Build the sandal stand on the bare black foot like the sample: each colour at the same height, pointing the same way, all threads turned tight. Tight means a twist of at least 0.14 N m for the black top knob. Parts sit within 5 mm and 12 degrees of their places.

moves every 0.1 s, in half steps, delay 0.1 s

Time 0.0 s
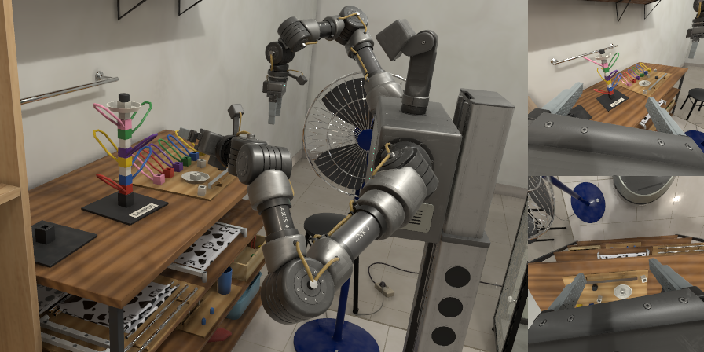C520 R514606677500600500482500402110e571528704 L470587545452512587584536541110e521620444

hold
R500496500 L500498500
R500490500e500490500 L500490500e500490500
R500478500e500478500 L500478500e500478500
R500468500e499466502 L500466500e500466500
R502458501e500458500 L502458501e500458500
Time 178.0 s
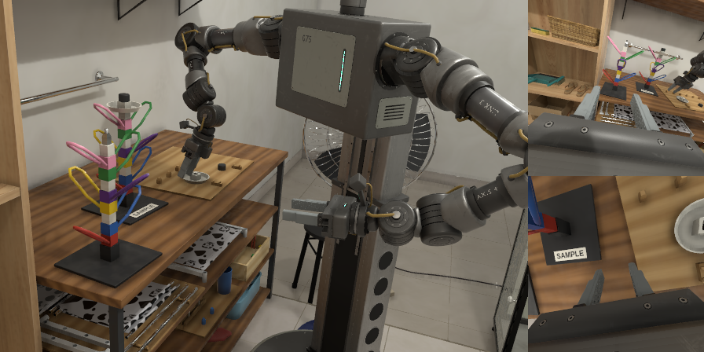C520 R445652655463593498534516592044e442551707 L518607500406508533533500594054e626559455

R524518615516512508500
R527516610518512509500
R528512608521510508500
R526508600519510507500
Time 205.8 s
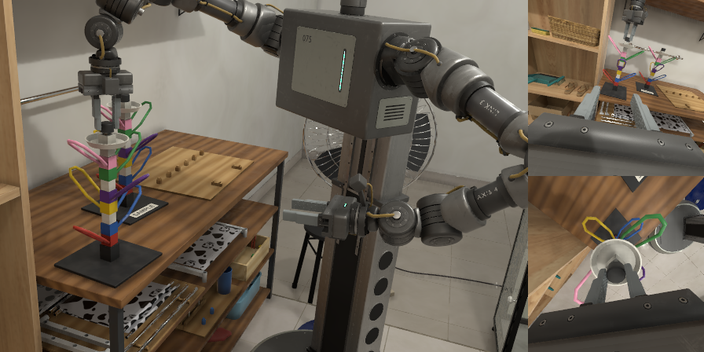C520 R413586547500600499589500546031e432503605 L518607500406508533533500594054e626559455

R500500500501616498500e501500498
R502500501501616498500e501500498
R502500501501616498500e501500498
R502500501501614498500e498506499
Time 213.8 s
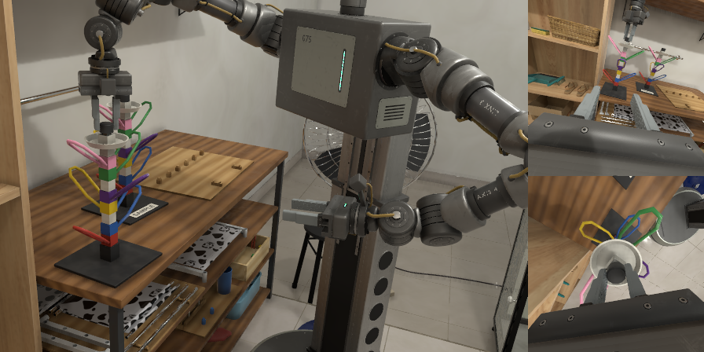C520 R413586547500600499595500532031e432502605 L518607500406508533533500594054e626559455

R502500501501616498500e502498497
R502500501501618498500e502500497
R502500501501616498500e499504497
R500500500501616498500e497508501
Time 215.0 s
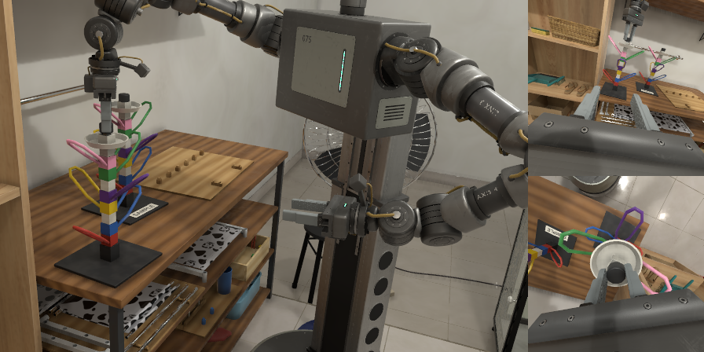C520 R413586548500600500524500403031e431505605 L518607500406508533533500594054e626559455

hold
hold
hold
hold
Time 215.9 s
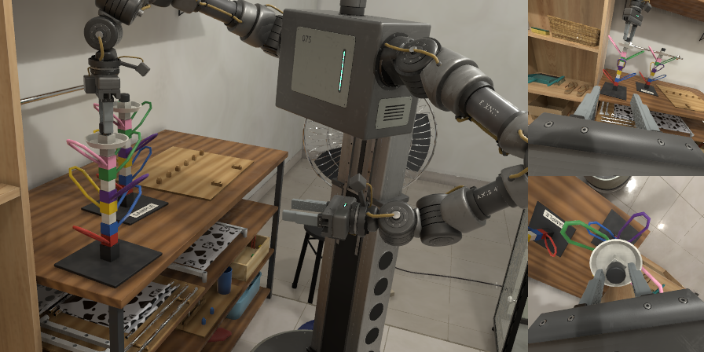C520 R413586547500600500551500414042e432503605 L518607500406508533533500594054e626559455

R503500499500388500500e511476498
R500500500500388500500
R498498499500390500500e507488497
R499500502500388500500e500500500
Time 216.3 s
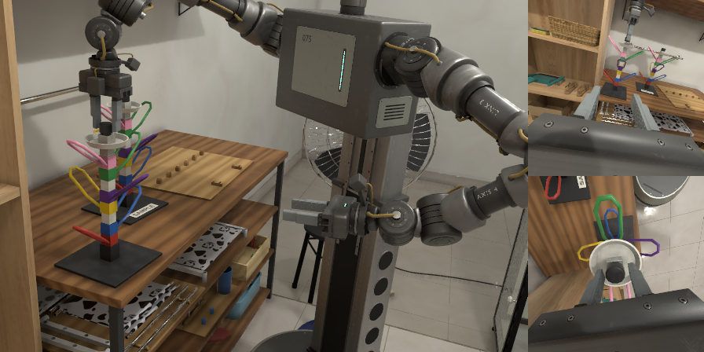C520 R413586547500600500597500475042e434498604 L518607500406508533533500594054e626559455

R500500500500388500500
R500500500500390500500e500500500
R500498500500390500500e497506501
R501500503500388500500
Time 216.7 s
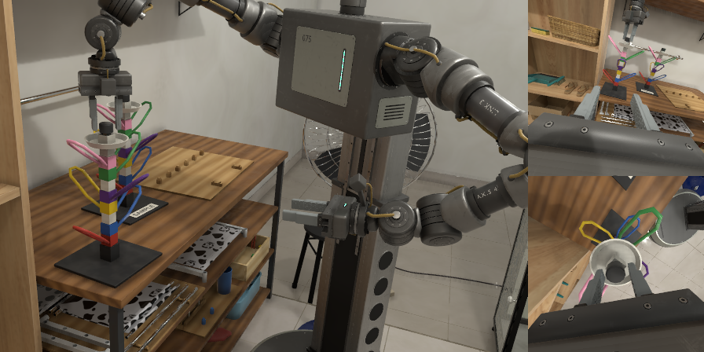C520 R413586547500600500586500551042e435498604 L518607500406508533533500594054e626559455

R500500500500388500500e500502500
R500500500500388500500
R500500500500390500500e501500498
R500498500500388500500e500500500
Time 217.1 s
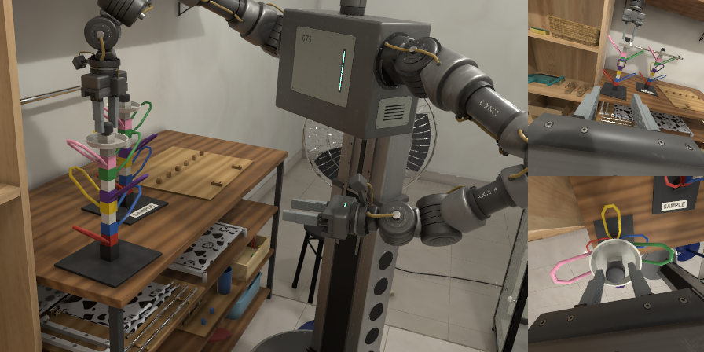C520 R413586547501600500524500597042e435498604 L518607500406508533533500594054e626559455

R502500501500388500500e497504501
R499500502500388500500
R499500502500390500500e500500500
R500500500500388500500
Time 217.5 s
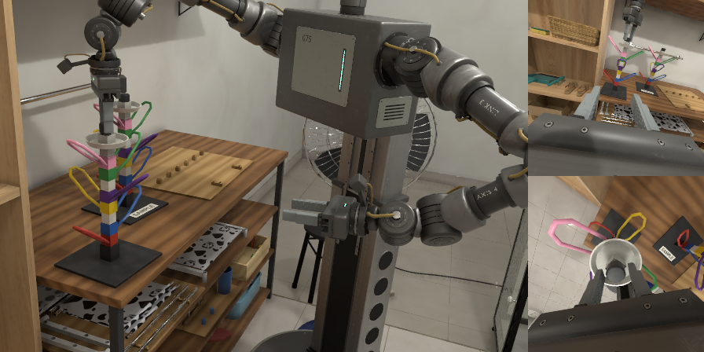C520 R413586548500600501448500585042e435498604 L518607500406508533533500594054e626559455

R500500500498388499500e497504501
R500500500498388499500e497504501
R500500500500390500500e499502502
R500500500500388500500e501500498
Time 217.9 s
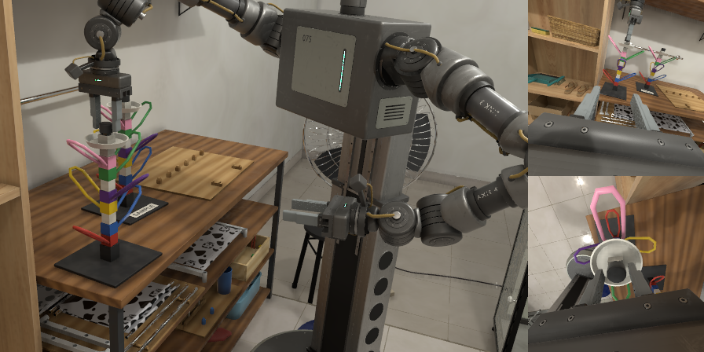C520 R413586547501600500403501524042e435498604 L518607500406508533533500594054e626559455

R500498500500388500500e500500500
R500500500500388500500
R500500500500390500500e502498501
R500500500500388500500
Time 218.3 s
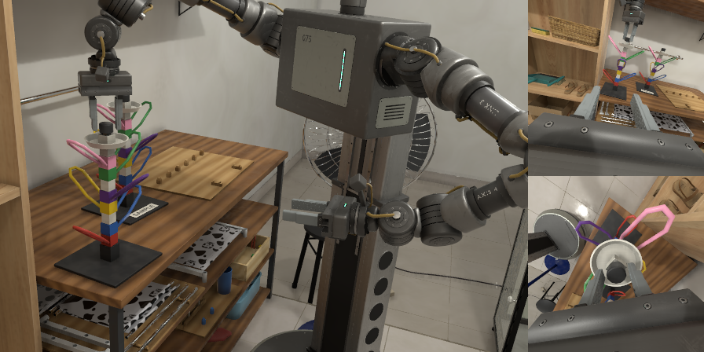C520 R413586547500600501415500448042e435498603 L518607500406508533533500594054e626559455

R499500502500388500500
R499498502500388500500
R502500501500412500500
R502500501500454500500
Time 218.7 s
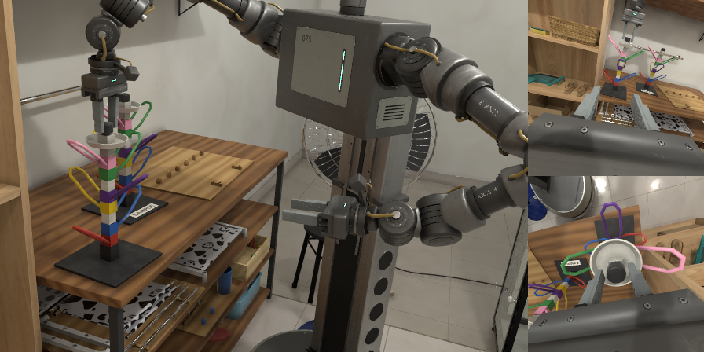C520 R413586547500600500476500403042e437495603 L518607500406508533533500594054e626559455

hold
hold
hold
R500498500500500500494
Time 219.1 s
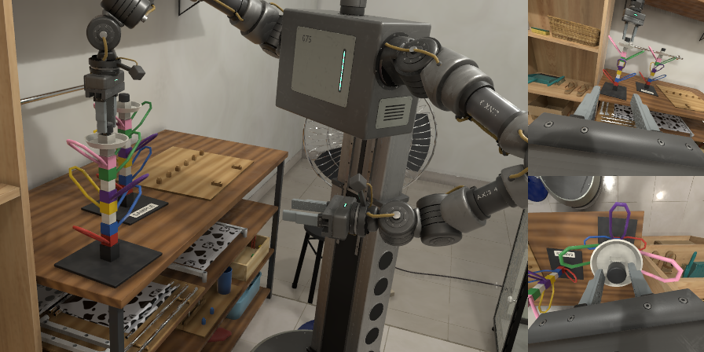C520 R413586548500600500487500401042e438494603 L518607500406508533533500594054e626559455

hold
hold
R500500500500500500494
hold
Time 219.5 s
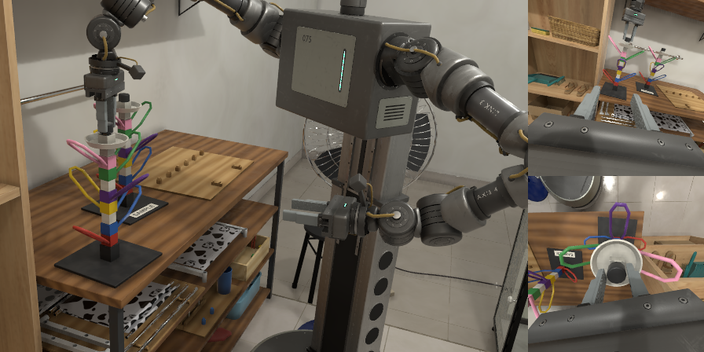C520 R413586548500600500487500401031e438494603 L518607500406508533533500594054e626559455

R500500500500500500494
hold
hold
R500502500498510499500
R500502500498524499500
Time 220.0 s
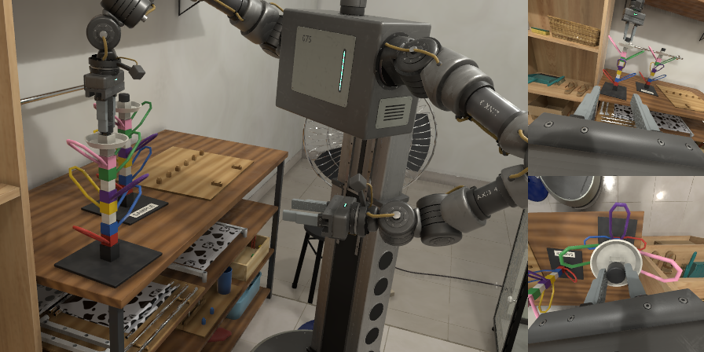C520 R413586547500600501487501401031e438494603 L518607500406508533533500594054e626559455

R500502500500550500500
R500504500500584500500
R500504500500608500500
R499502502500616500500
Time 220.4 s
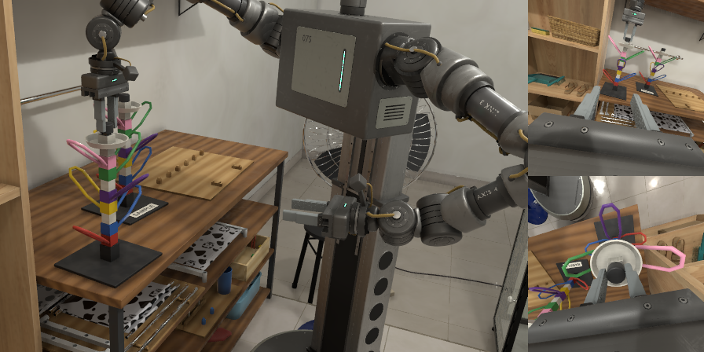C520 R413586547500600501455500411031e436496603 L518607500406508533533500594054e626559455

R499502502500618500500
R499502502500618500500
R499502502500616500500e489520502
R501502503500618500500e494512498
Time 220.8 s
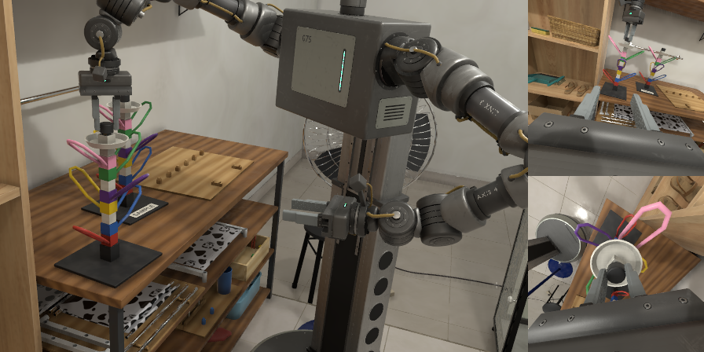C520 R413586547500600500404500472031e433501604 L518607500406508533533500594054e626559455

R502502501500618500500e498504499
R502502501500616500500e500500500
R500502500501616498500e499504497
R499502502501618498500e499502497
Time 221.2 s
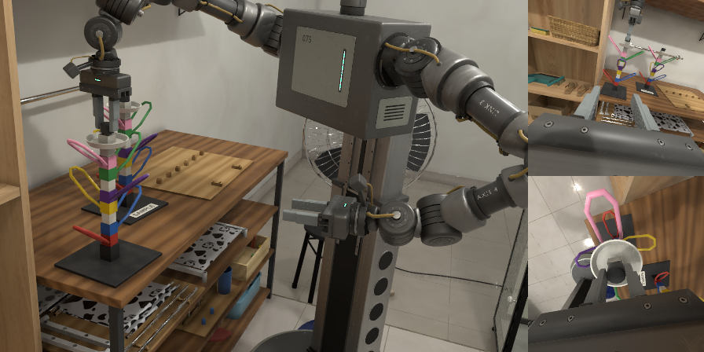C520 R413586547500600500414500551031e432502605 L518607500406508533533500594054e626559455

R500502500501616498500e498506499
R502502501500618500500e500500500
R502502501500616500500e502496497
R502502501501618498500e501498498
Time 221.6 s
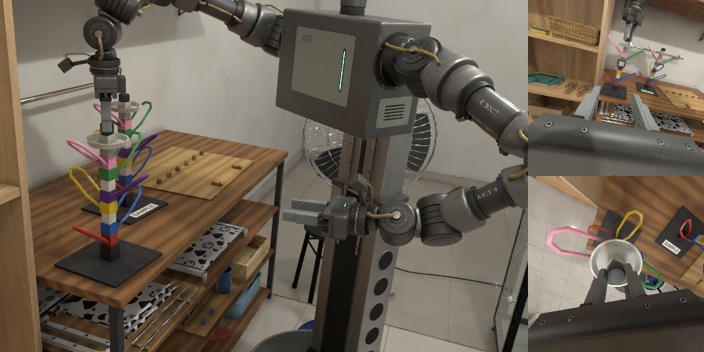C520 R413586547500600500479500598031e432503605 L518607500406508533533500594054e626559455

R500502500501618498500e501500498
R500502500501616498500e501500498
R500502500501616498500e499504497
R501502503501618498500e499502497
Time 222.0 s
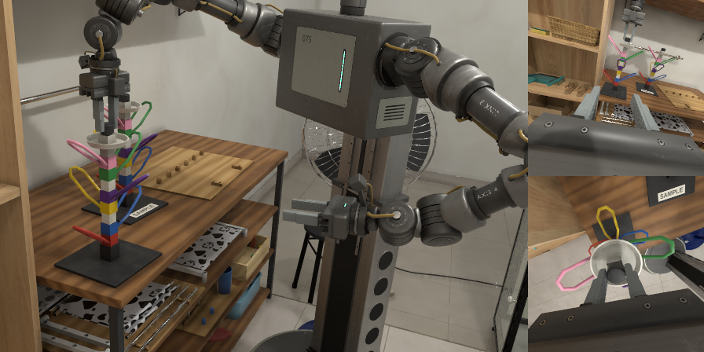C520 R413586547500600499558500582031e432502605 L518607500406508533533500594054e626559455

R501502503501618498500e498504499
R502502501501616498500e501500498
R502502501501616498500e500502496
R500502500501616498500e500504496
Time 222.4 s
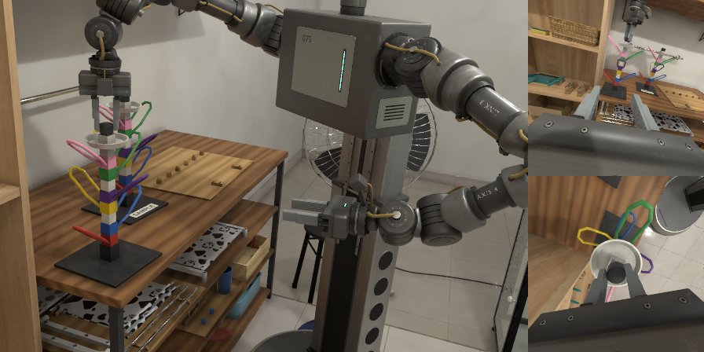C520 R413586547500600499599500513031e432502605 L518607500406508533533500594054e626559455

R500502500501616498500e501500498
R500502500501618498500
R500502500500618500500e496512500
R500502500500616500500e498508499
